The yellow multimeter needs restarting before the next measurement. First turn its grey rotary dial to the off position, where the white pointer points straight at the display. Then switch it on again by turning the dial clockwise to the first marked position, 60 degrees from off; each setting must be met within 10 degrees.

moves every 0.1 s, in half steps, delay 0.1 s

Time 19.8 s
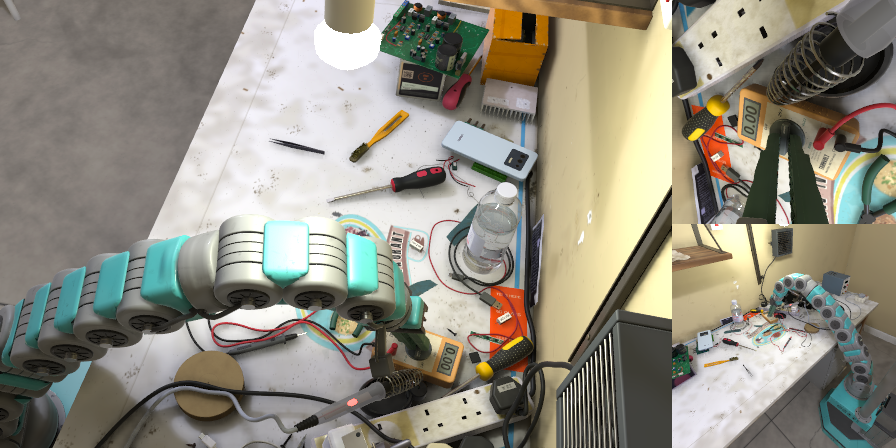C553 R537723362540591512410536523008e449672354

R499498497501500498519
R499494497
R501488498
R500484500498500496525
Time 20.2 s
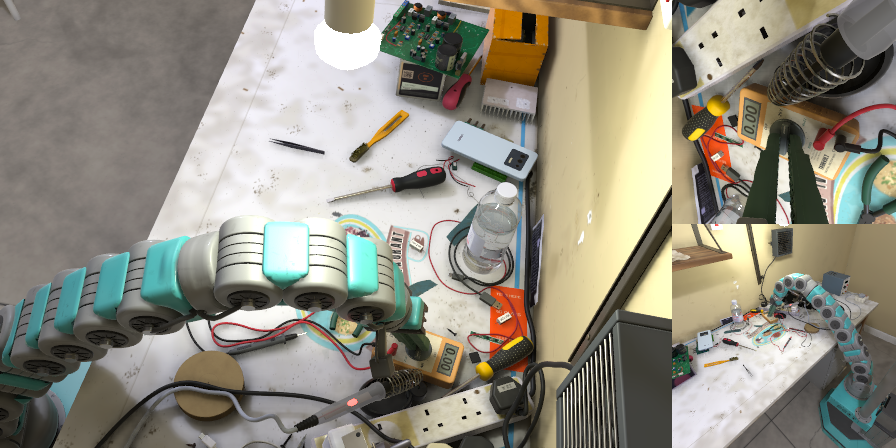C553 R537723362540591512410536523009e450673353

R500486500489490495500
R497490498476478496500
R497494498463468497500
R498496496455462496500
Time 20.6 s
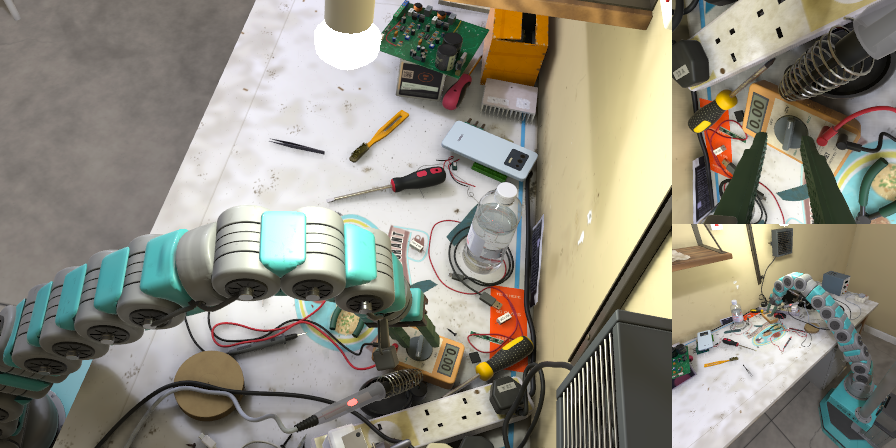C553 R537721362541591507409540512033e449672356

R499496497451460498500
R497496498450460502500
R498500496446462504500
R498502496442464504500
